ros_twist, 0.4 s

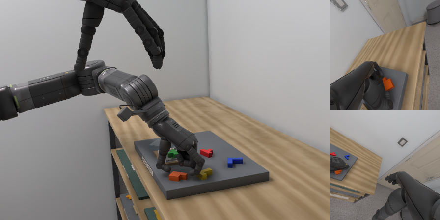R 508 -238 339, 0 0 -100, 100 0 0, 96, tips 15 -12 123, 21 106 124, 4 106 125, -13 107 122, -28 104 102. L 608 13 32, 0 0 -100, -88 48 0, 30, tips 16 -16 107, 16 -78 108, 6 -43 74, -10 -40 66, -21 -39 59. Camera 562 -812 401, 2 97 -24, 100 -4 -6

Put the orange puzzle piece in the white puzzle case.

right_twist: {linear: {x: 0.000, y: 0.000, z: 0.000}, angular: {x: 0.00, y: 0.00, z: 0.00}}
right_gripper: {position: 0.096}
right_thumb: {thumb_x: 0.000, thumb_y: 0.000, thumb_z: 0.000}
right_index: {index_x: 0.000, index_y: 0.000, index_z: 0.000}
right_middle: {middle_x: 0.000, middle_y: 0.000, middle_z: 0.000}
right_ring: {ring_x: 0.000, ring_y: 0.000, ring_z: 0.000}
right_little: {little_x: 0.000, little_y: 0.000, little_z: 0.000}
left_twist: {linear: {x: 0.000, y: 0.000, z: -0.002}, angular: {x: 0.00, y: 0.00, z: 0.00}}
left_gripper: {position: 0.023}
left_thumb: {thumb_x: 0.000, thumb_y: -0.014, thumb_z: 0.000}
left_index: {index_x: 0.002, index_y: 0.012, index_z: 0.002}
left_middle: {middle_x: 0.000, middle_y: 0.000, middle_z: 0.000}
left_ring: {ring_x: 0.000, ring_y: 0.000, ring_z: 0.000}
left_little: {little_x: 0.000, little_y: 0.000, little_z: 0.000}
